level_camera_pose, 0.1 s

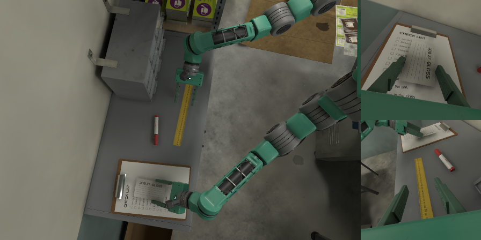R 24 931 267, -17 57 -81, -98 -2 19, 62. L -93 979 -103, -83 54 14, 17 -1 99, 76. Base. Camera 2102, 1 98 20, 100 -1 0
R506733317483557419402498519062 L477745224417554514517499599076 B500500500

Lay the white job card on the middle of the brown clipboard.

R507736315483556419402500520062 L477747224417554514517500599074
